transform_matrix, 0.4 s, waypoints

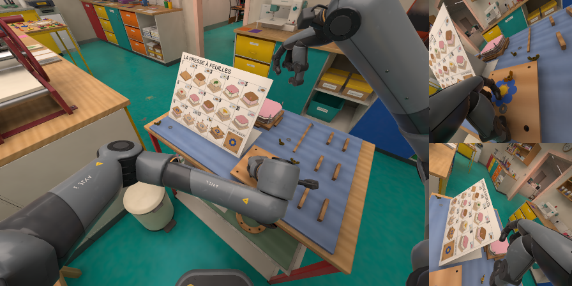R 560 -199 315, 1 0 -100, 98 17 1, 25, tips 17 18 107, 27 75 109, 6 44 75, -13 40 67. L 412 -153 36, 1 -2 -100, -100 0 -1, 20, tips 17 -21 107, 26 -70 108, 6 -43 74, -13 -40 66. Base. Head 0 47. Camera 129 0 520, 68 -1 -73, -1 -100 0
right matrix: -0.175 0.985 0.005 0.560 0.985 0.175 0.005 -0.199 0.004 0.006 -1.000 0.315; gripper: 0.025; thumb: 0.017 0.018 0.107; index: 0.027 0.075 0.109; middle: 0.006 0.044 0.075; ring: -0.013 0.040 0.067
left matrix: -0.003 -1.000 0.007 0.412 -1.000 0.003 -0.017 -0.153 0.017 -0.007 -1.000 0.036; gripper: 0.020; thumb: 0.017 -0.021 0.107; index: 0.026 -0.070 0.108; middle: 0.006 -0.043 0.074; ring: -0.013 -0.040 0.066
base: 0.000 0.000 0.000
head: -0.008 0.819

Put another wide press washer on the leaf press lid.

right matrix: -0.160 0.987 0.006 0.561 0.987 0.160 0.003 -0.200 0.002 0.006 -1.000 0.315; gripper: 0.026; index: 0.026 0.075 0.109; middle: 0.006 0.044 0.074; ring: -0.013 0.040 0.066
left matrix: 0.011 -1.000 0.005 0.419 -1.000 -0.011 -0.009 -0.152 0.009 -0.005 -1.000 0.059; gripper: 0.016; thumb: 0.017 -0.023 0.107; index: 0.027 -0.070 0.109; middle: 0.006 -0.044 0.075
base: 0.000 0.000 -0.001
head: -0.006 0.819
